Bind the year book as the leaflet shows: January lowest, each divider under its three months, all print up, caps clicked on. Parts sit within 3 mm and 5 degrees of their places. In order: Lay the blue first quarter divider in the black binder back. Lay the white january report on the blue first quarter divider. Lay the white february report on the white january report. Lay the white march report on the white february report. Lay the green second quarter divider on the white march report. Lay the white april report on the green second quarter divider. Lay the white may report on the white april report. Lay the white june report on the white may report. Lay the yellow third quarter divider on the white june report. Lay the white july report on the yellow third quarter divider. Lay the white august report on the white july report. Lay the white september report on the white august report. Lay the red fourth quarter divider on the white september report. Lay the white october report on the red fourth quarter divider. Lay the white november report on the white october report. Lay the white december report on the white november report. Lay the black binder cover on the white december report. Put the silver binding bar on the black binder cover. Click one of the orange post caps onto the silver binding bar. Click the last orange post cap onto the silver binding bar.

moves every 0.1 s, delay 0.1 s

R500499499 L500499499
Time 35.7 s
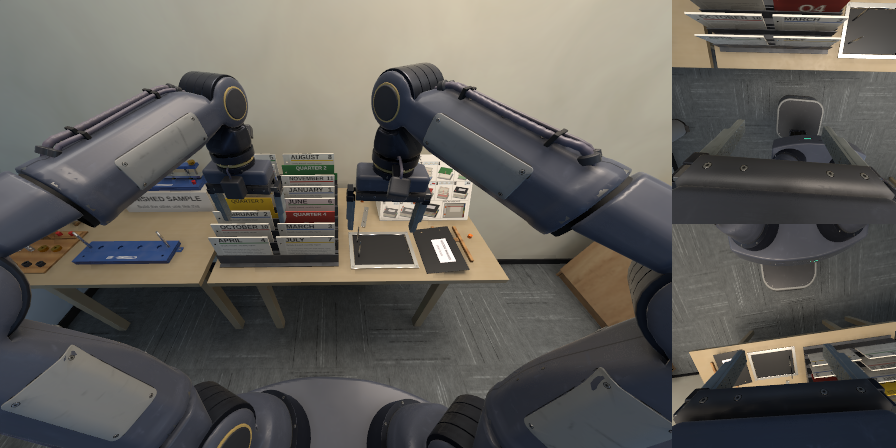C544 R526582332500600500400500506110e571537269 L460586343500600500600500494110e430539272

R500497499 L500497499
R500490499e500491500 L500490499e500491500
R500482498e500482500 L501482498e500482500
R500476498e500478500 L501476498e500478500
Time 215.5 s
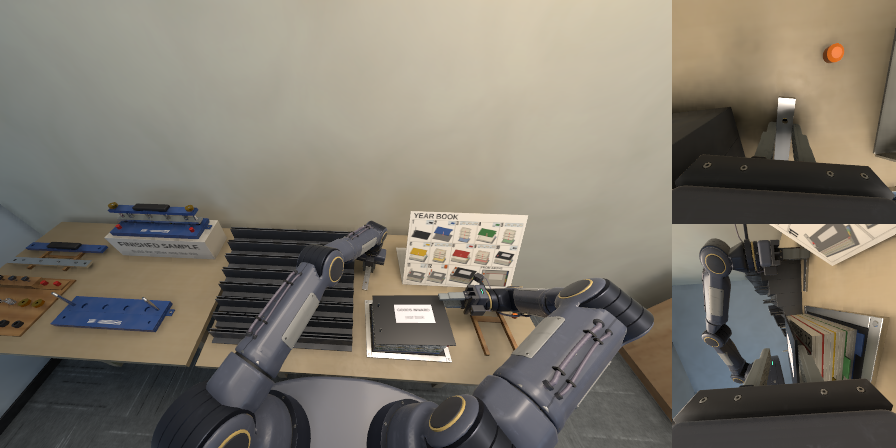C544 R587676340402516508516599499041e623602297 L538705389500600500596500473022e494615332

R514499498 L500483498
R528499497500500500491 L502467498
R537499497500500497500 L503456492500499500500
R540500497500500492500 L502452485500498500500
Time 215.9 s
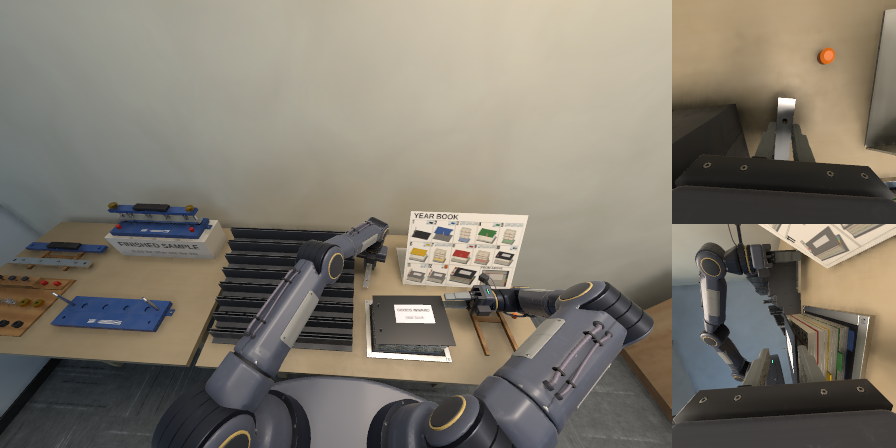C544 R593676339402516508516599499040e624604296 L539699388500600500596500473021e493609331

R534500498499500487500 L500453476500497500500e490451492
R529501499499500484500 L499458467500496500500
R525501500499499482500 L499467458499495500500
R524502500499500482500 L499477453499495500500
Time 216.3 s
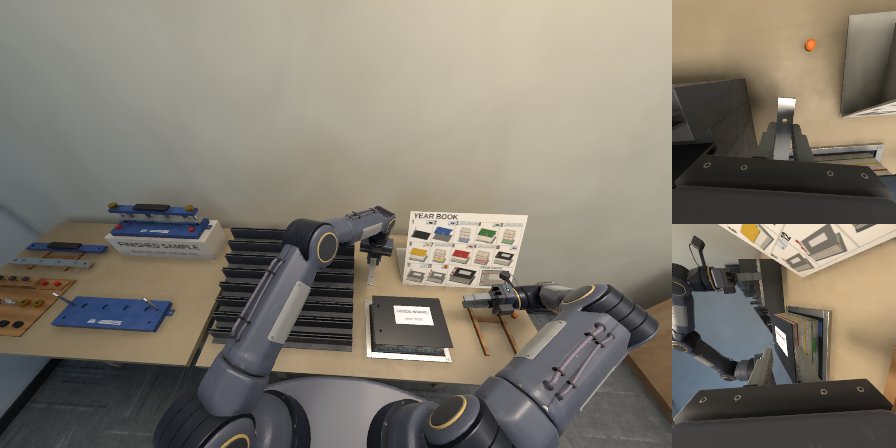C544 R608677338405530508529596497032e624603295 L539681381500600501597500477021e489587327

R525501500499500482500 L499485450499495500500
R526501499499500481500 L499491447500494500500
R524501500499500482500 L499494447500494500500
R525501500499500482500 L498495447499495500500
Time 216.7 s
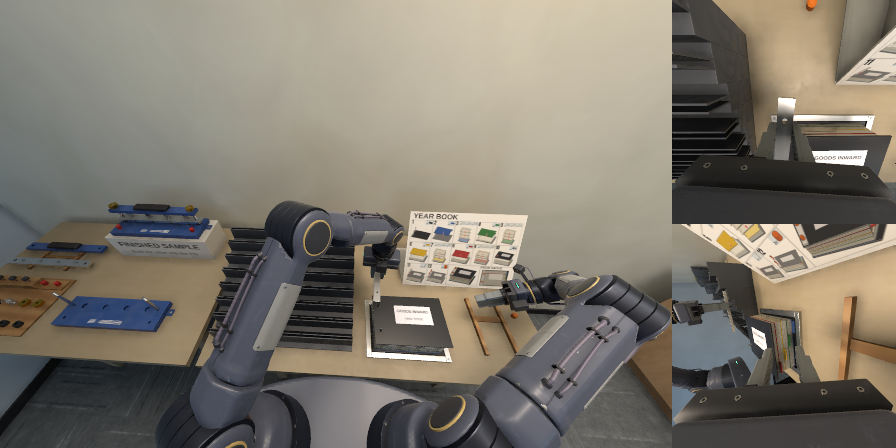C544 R621678339418557506557582496032e622595295 L539672358500600501599500486021e487570318

R526500500499500481500 L498498453499496500500
R526500500499500481500 L499503461500496500500
R526500499499500482500 L499511476
R526500499499499482500 L499517491
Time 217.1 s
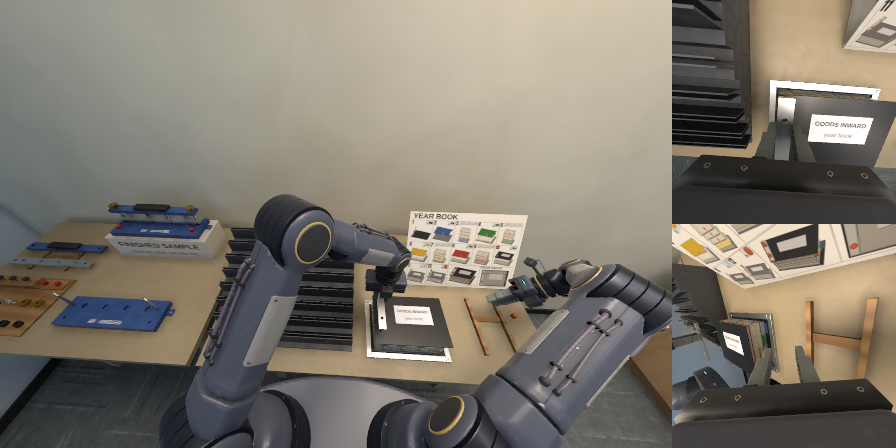C544 R633678339437577505577563494032e619588296 L539672338500600501600500493021e488560308

R527500500499499482500 L499513498499500500500
R528500500499500481500
R528502498499500481500
R528505498499500482500 L499499499
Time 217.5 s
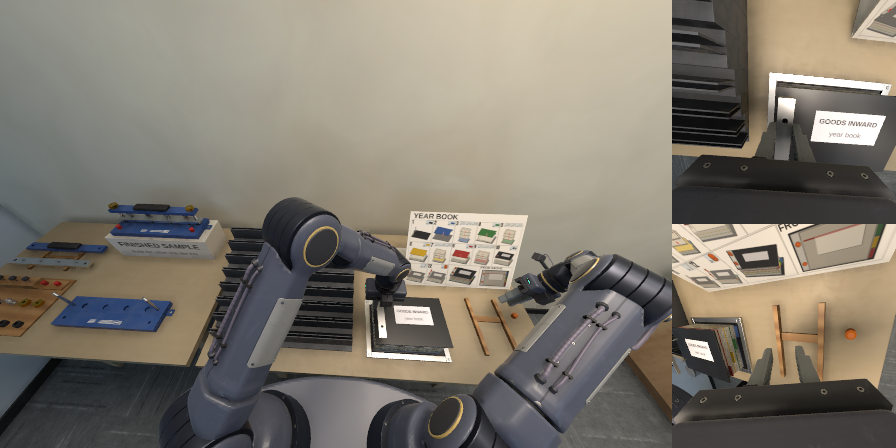C544 R645679339460591503591541494032e615583297 L539677335500600500600500494021e490562309

R530509498499500482500
R530514498499500482500
R527517498499500483500
R523519498499500485500
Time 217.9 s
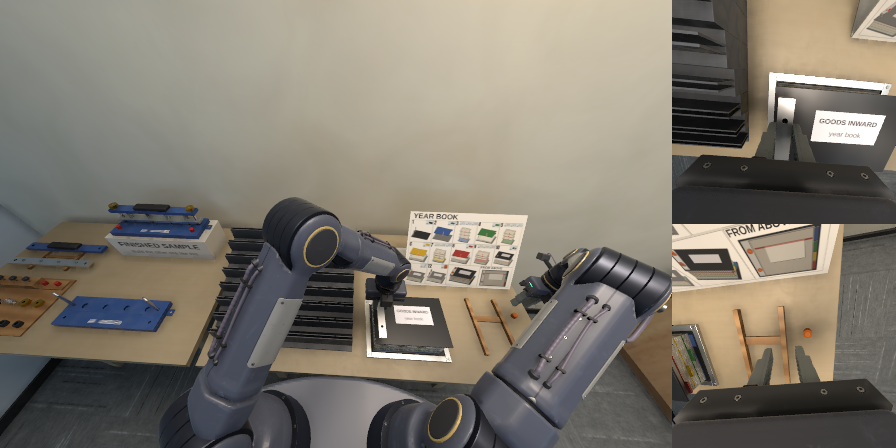C544 R656682338482598501598518493032e613582300 L539677335500600500600500494021e490562309

R514521498499500491500
R506521498500500496500
R501513499
hold
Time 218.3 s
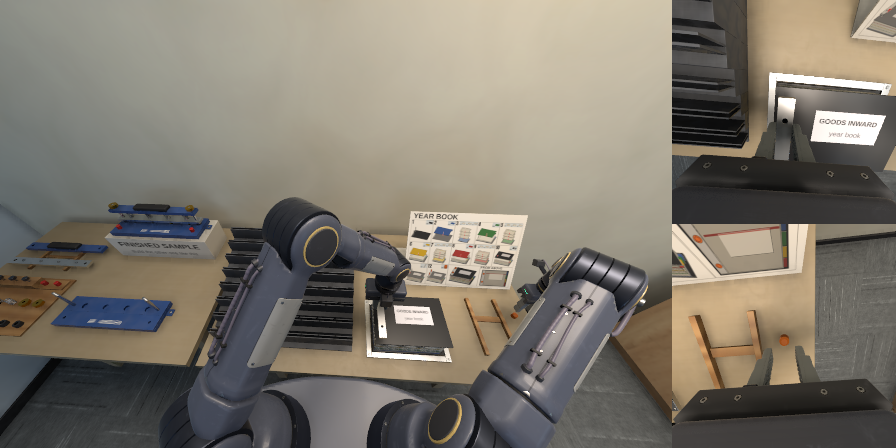C544 R665693338500600500600500493032e613587303 L539677335500600500600500493021e490562309

hold
hold
R499506499 L499503500
R499514499e505512500 L498507501
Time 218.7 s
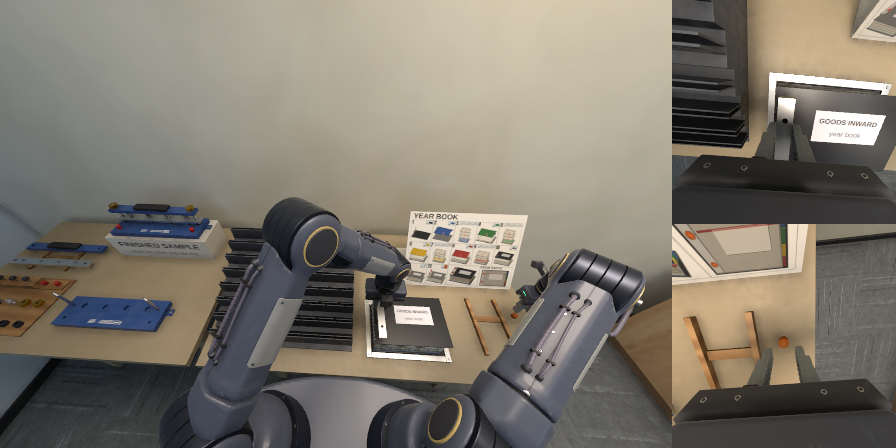C544 R665694338500600500600500493032e613588303 L539677335500600500600500493021e490562309

R499519499e506515501 L498510501
R499519499e505516503 L499510499
R498517499 L499512499
R499512499 L499512499
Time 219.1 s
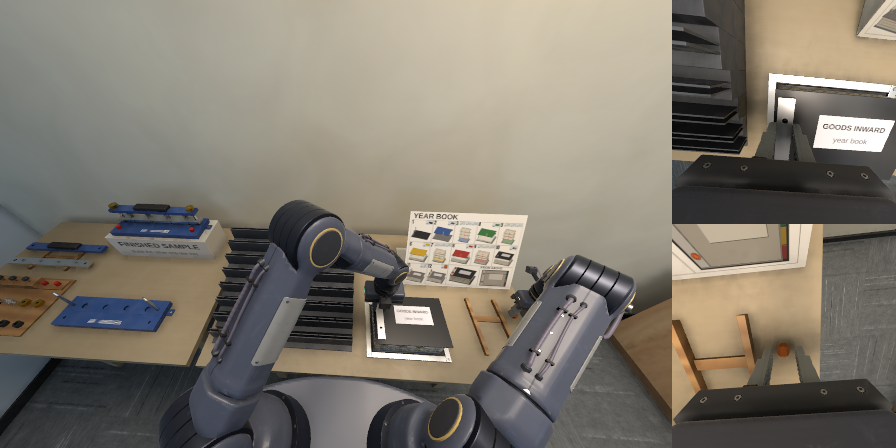C544 R665703338500600500600500493032e615593304 L539682336500600500600500493021e492565310

R499505499 L499506499
hold
hold
R499499500500500500468 L499499499500500500515
hold
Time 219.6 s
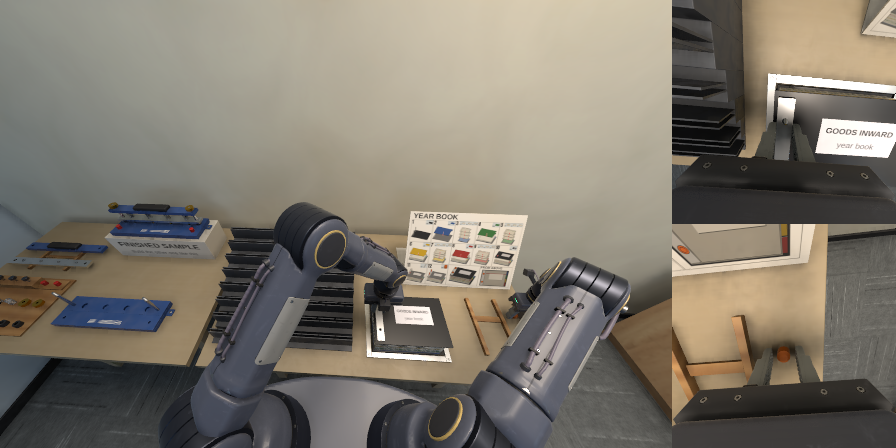C544 R665705338500600500600500493032e615595304 L539685336500600500600500494021e493567311

R499499499
hold
hold
hold
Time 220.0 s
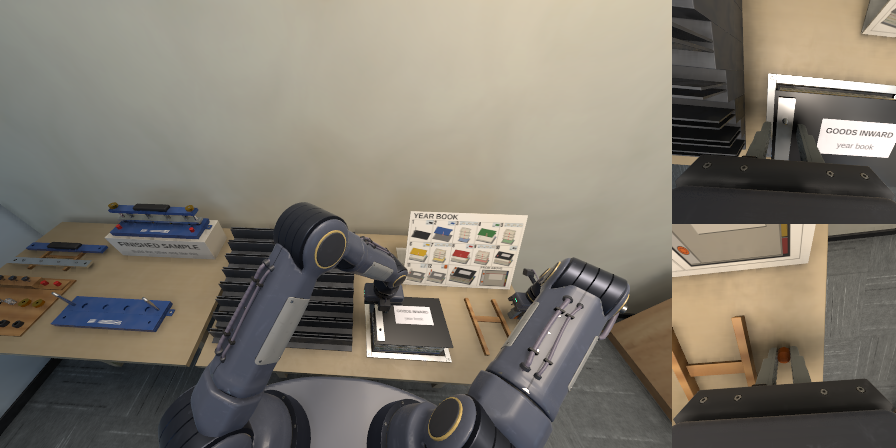C544 R665705338500600500600500493017e615596304 L538685336500600500600500494036e493567311

R499496499 L499497499
R499483499500498500500 L499485499
R497468499500496500500 L498470499
R488458498500492500500 L491460499
R477457496500489500500 L482458500
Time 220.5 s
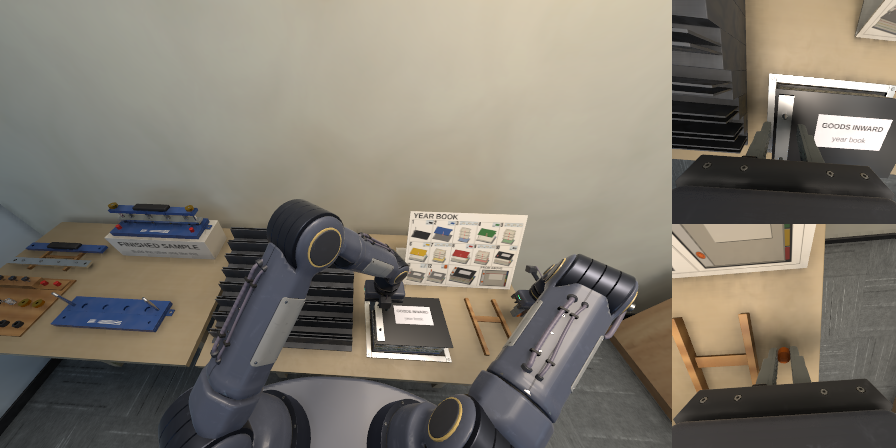C544 R665698338500600500600500496017e614590303 L538678336500600500600500494036e490563309

R464467494500486500500 L469466501
R454480492500483500500 L458476501
R449488492500482500500 L453481502
R447491491500482500500 L451483502
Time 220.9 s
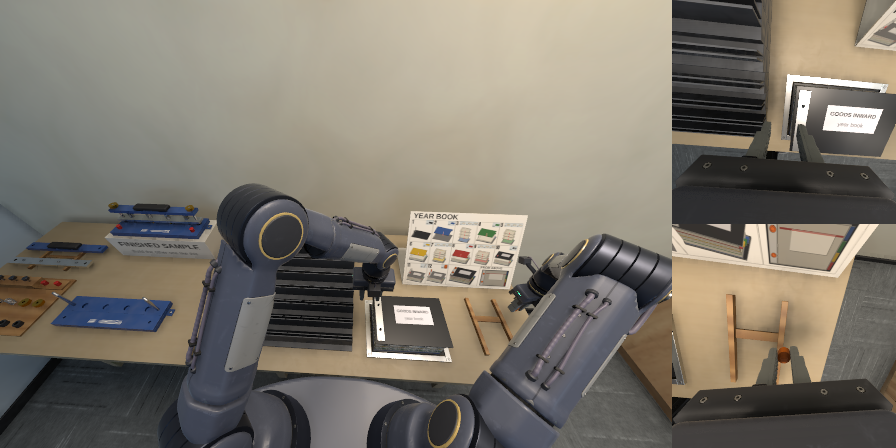C544 R651685336500600500599500517017e606572299 L527664337500600500600500493036e477552305

R449492491499483500500e483477490 L452485502
R447492491499483501500 L451484502
R447492491500483501500 L450484502
R447492491500482500500 L451484502
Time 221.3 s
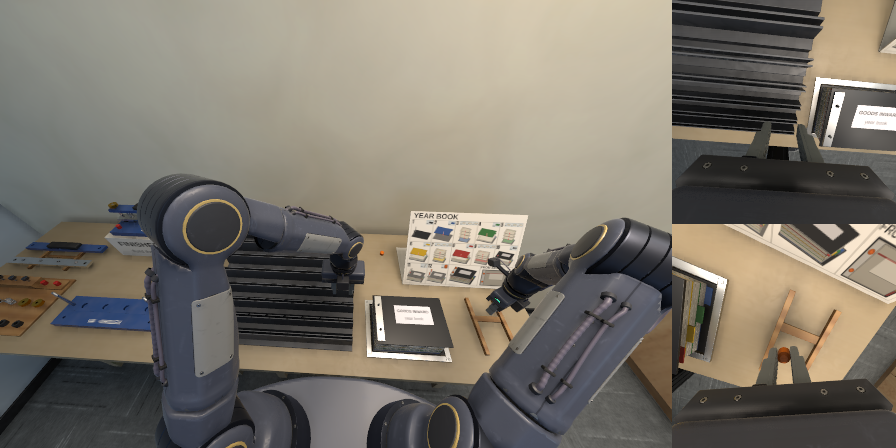C544 R628681333500600500590500543017e598561295 L506656338500600500600500493036e460545300

R447492491500482500500 L451484502
R448492491500482500500 L452485502
R448492491500483501500 L459487501
R448492491500483501500 L469490500
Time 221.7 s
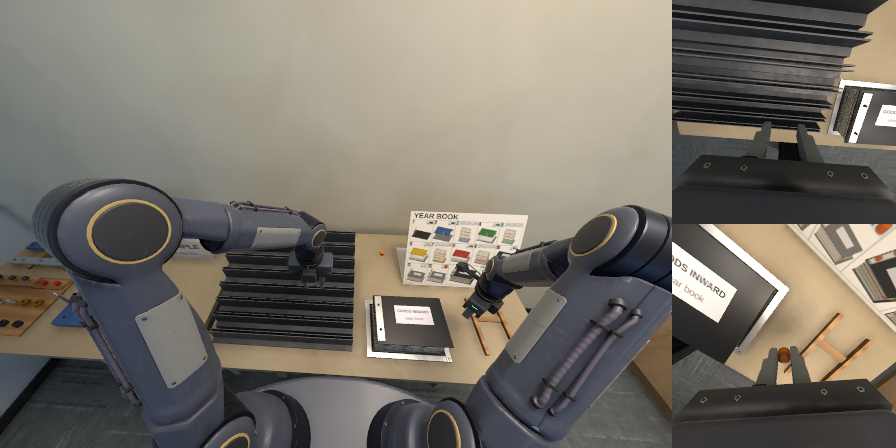C544 R606678329501600500576499566017e589553291 L485650340500600500600500494036e446542292

R448492491500483500500 L483494500
R448492491500482500500
R448493491499482500500e483491496
R450493491499483501500e484493497
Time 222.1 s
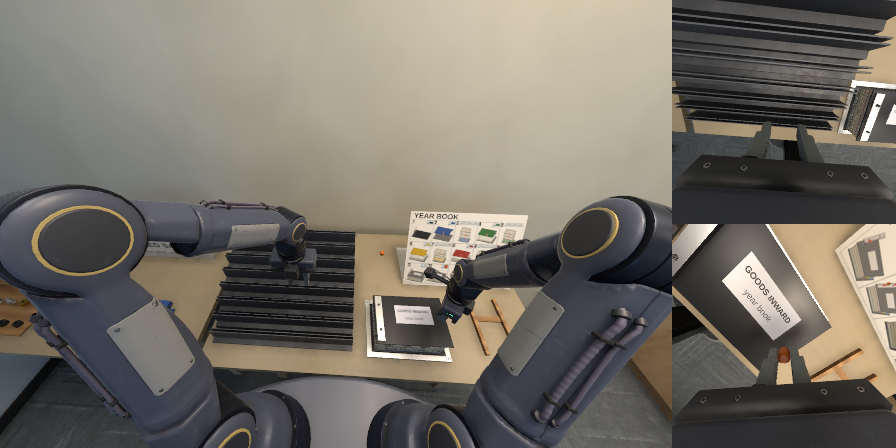C544 R583675326500600500556499583017e580547289 L477647340500600500600500494036e441541289

R448492491500483501500e481493498
R447492491500483500500e479494499
R447493491500482500500
R449494491500482501500
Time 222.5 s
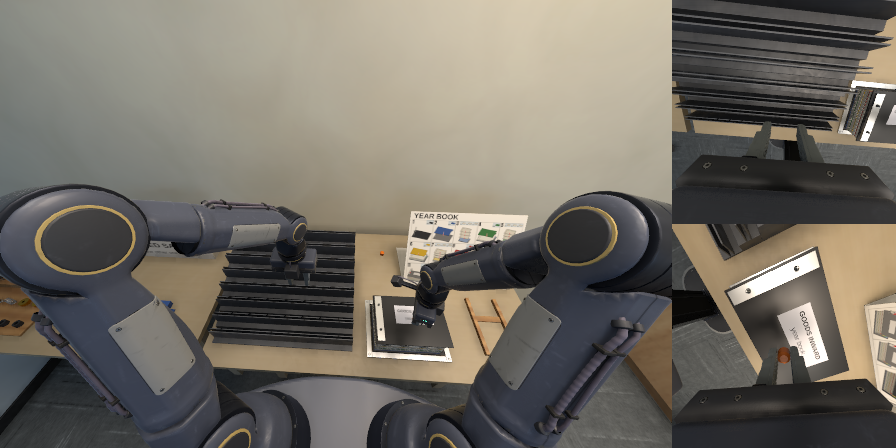C544 R561672323500600500532500595017e571544288 L477647340500600500600500494036e441541289

R455497492500485501500
R461501493500487500500
R478511496500492500500
R492518498
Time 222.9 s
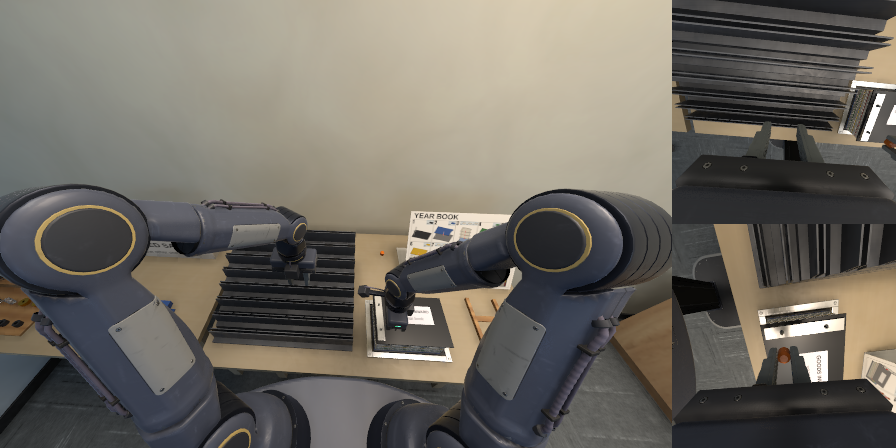C544 R541671320501600500509500600017e561543290 L477647340500600500600500494036e441541289

R500513499
hold
hold
hold
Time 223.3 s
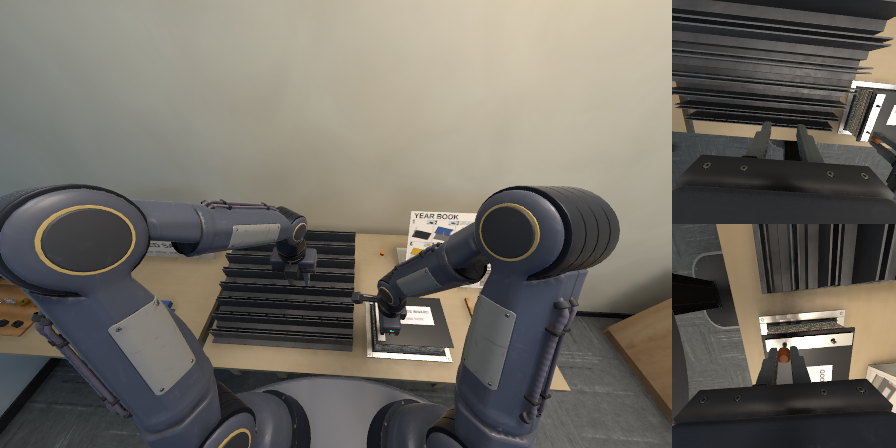C544 R539676320500600500506500600017e558546294 L477647340500600500600500494036e441541289

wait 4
R500500499
R501501499 L501500499
hold
hold
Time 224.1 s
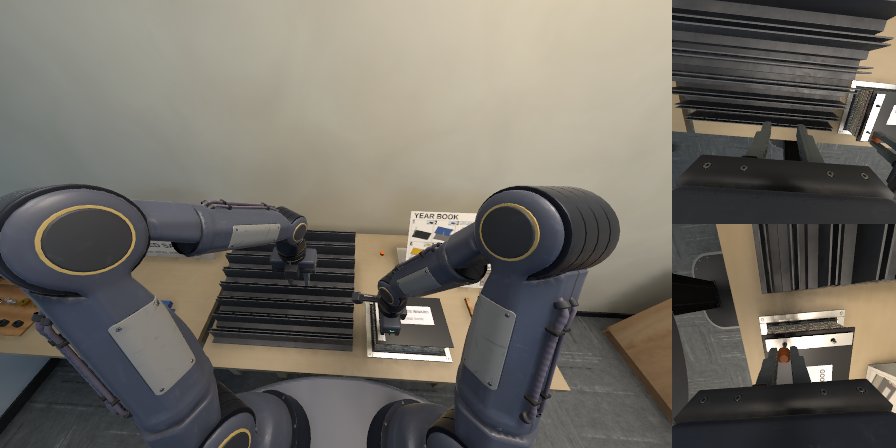C544 R539676320500600500507500600017e558546295 L477647340500600500600500494036e441541289

hold
R499503500
R499507501
R500509501 L500499499
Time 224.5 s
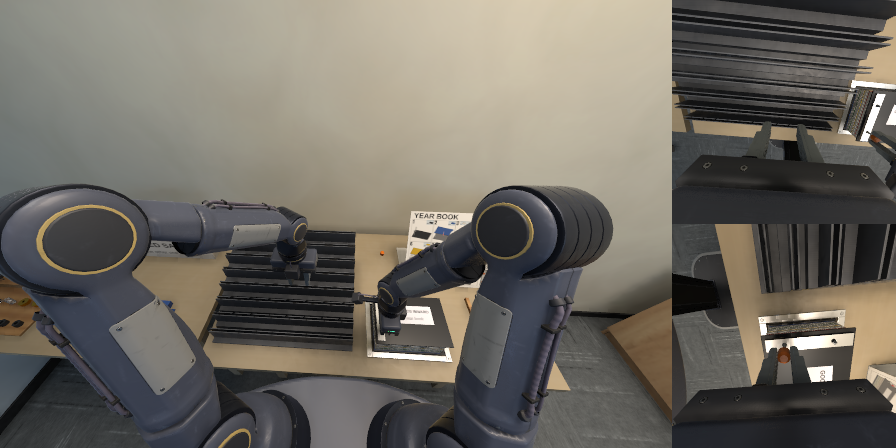C544 R539677320500600500507500600017e557546295 L477647340500600500600500494036e441541289

R500510500
R500510499
R500509499
R500509499
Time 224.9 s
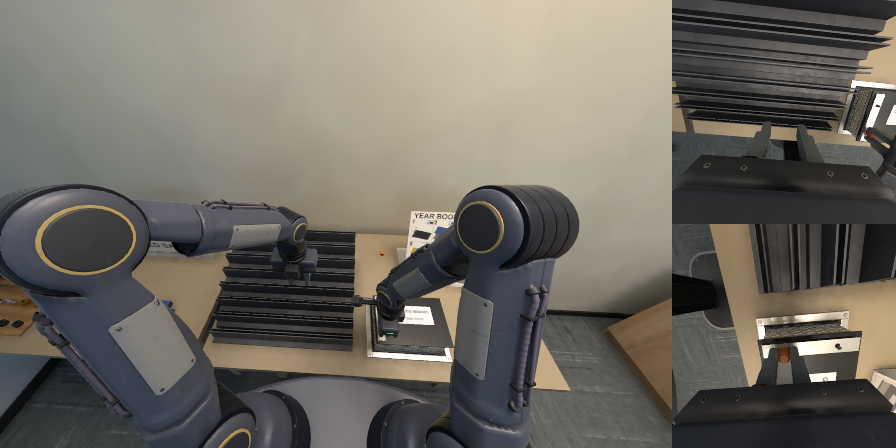C544 R539682320500600500507500600017e554549300 L477647340500600500600500494036e441541289

R500509499
hold
hold
R501502499
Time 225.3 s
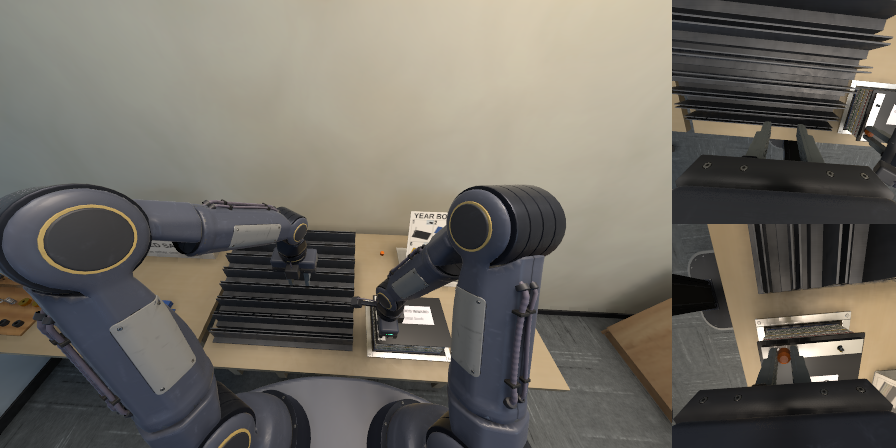C544 R539683320500600500507500600017e553550302 L477647340500600500600500494036e442541290

R501497499
R501496499
hold
hold
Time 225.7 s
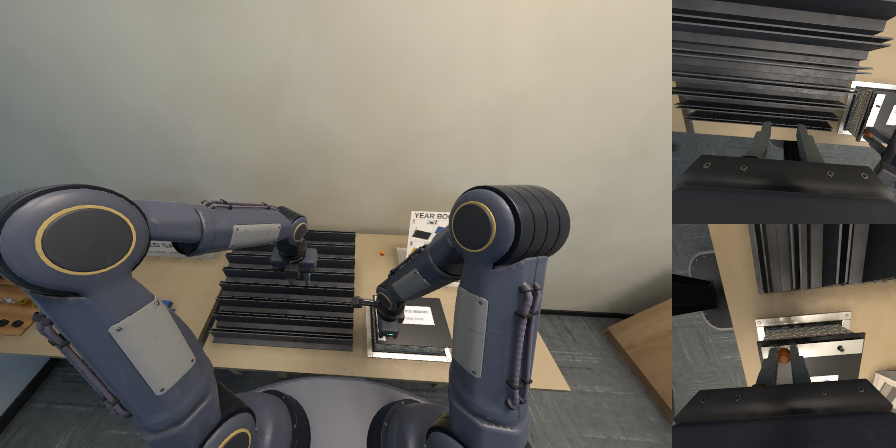C544 R539683320500600500507500600017e553550301 L477647340500600500600500494036e441541289

hold
R500495499500500500515
hold
hold
hold
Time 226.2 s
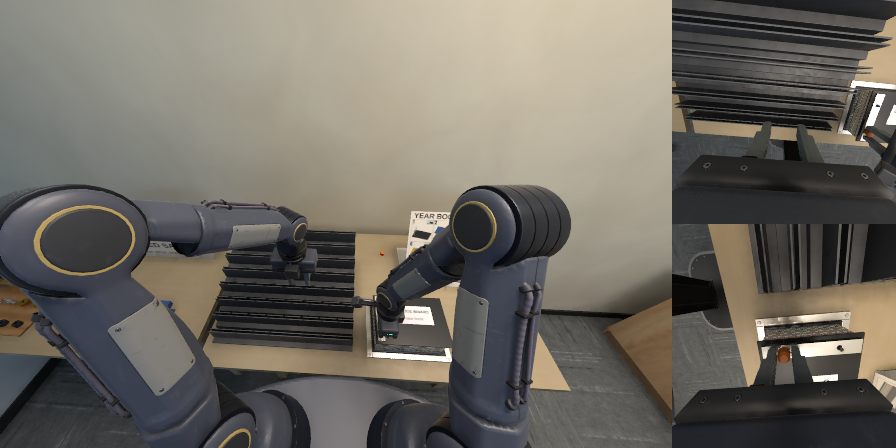C544 R539682320500600500507500600028e553550300 L477647340500600500600500494036e441541289

R500497499
R501485501500499500500
R501472504500497500500
R504474520500492499500e523494488
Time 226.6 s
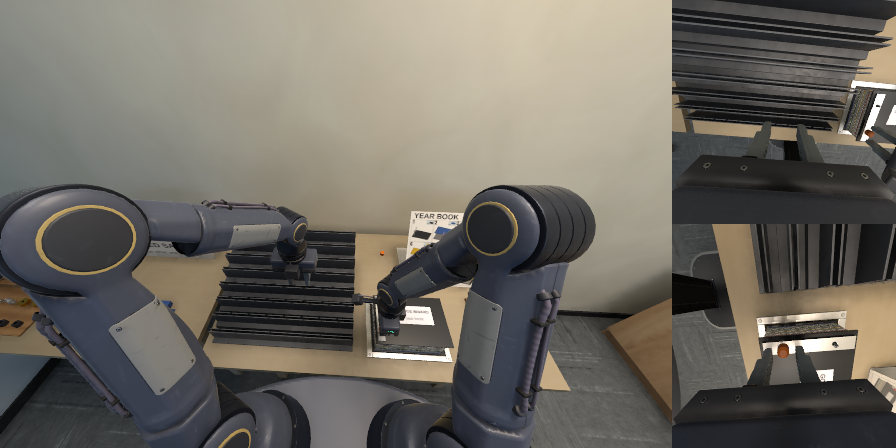C544 R539679320500600500506500600032e556547297 L477647340500600500600500494036e441541289

R508485538501487498500
R510496548501485498500
R510502551501484498500
R510504550501484498500
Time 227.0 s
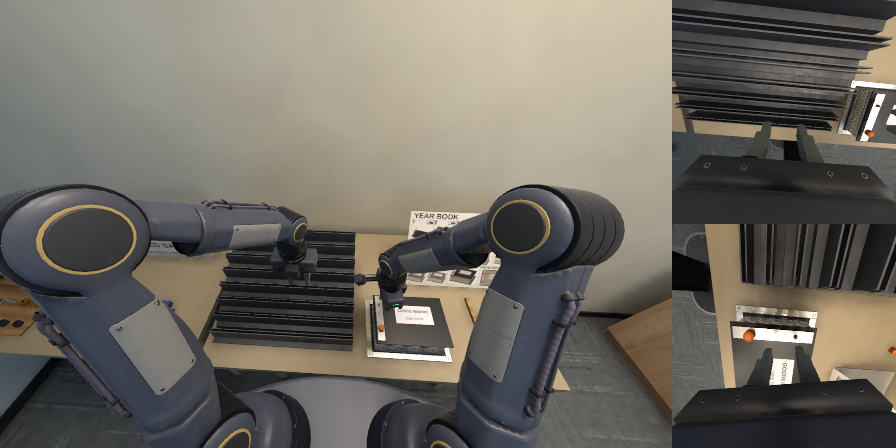C544 R542672337502600501486499599032e563548297 L477647340500600500600500494036e441541289

R510504551501483499500
R510504551501483499500
R510504552501484498500
R510504550502484498500e507526524
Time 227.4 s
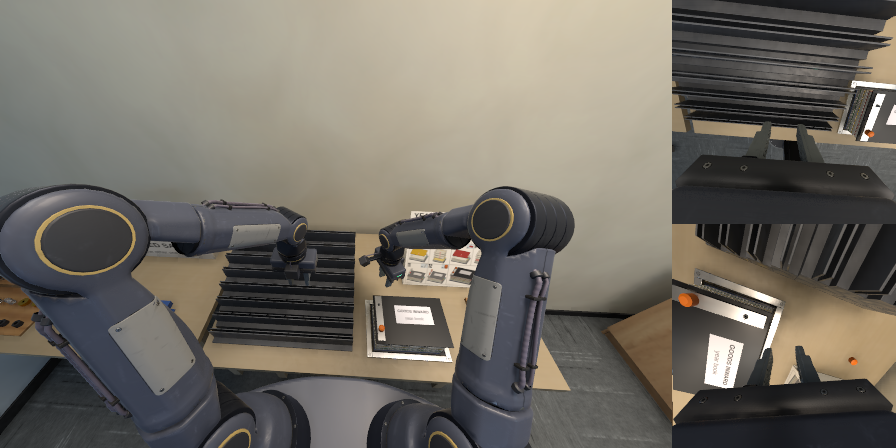C544 R547674360504600503462499592032e566557308 L477647340500600500600500494036e441541289

R510504550502484498500
R510504550502484498500
R509504551502484499500
R510504551501483499500
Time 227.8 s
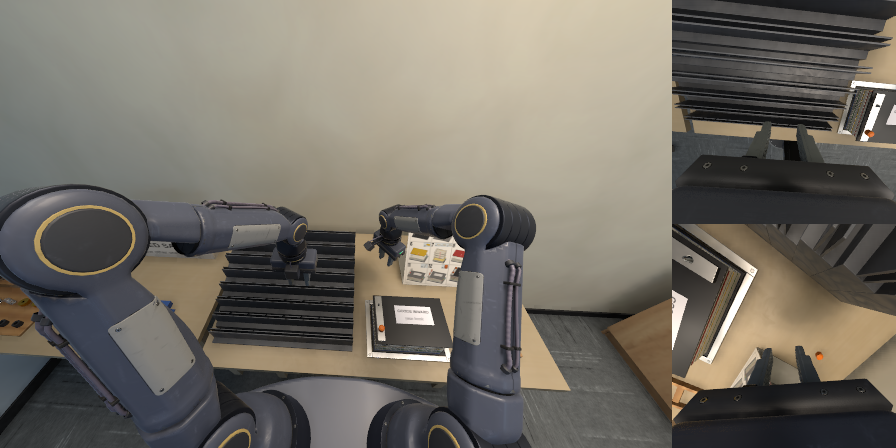C544 R551676380506600505443499582032e568569319 L477647340500600500600500494036e441541289

R510504550501484498500
R509506550502484498500
R508511546502484498500
R506522529502488499500
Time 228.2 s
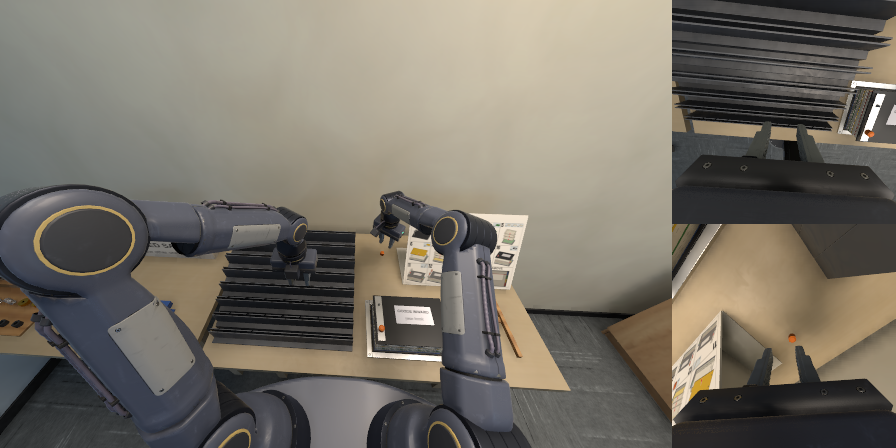C544 R556679405507599508422500563032e567586328 L477647340500600500600500494036e441541289

R502530510502494499500
R500529501
R499524499501499500500
R500514499
